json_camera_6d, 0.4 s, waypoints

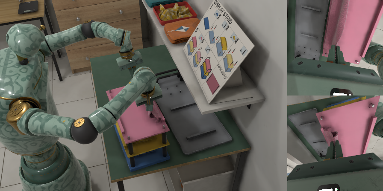R 25 48 1317, 10 53 84, -93 34 -11, 4. L -40 -81 1462, 25 83 50, -93 35 -11, 4. Base. Camera 1237, -7 -74 -67
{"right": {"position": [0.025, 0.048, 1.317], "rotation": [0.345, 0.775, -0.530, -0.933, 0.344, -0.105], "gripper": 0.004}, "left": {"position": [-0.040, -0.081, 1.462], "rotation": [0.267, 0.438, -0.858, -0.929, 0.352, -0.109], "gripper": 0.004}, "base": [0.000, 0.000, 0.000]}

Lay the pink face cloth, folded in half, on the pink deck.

{"right": {"position": [-0.014, 0.091, 1.337], "rotation": [0.386, 0.759, -0.525, -0.888, 0.460, 0.012], "gripper": 0.000}, "left": {"position": [-0.078, -0.037, 1.482], "rotation": [0.237, 0.457, -0.858, -0.883, 0.470, 0.007], "gripper": 0.000}, "base": [0.000, 0.000, 0.000]}
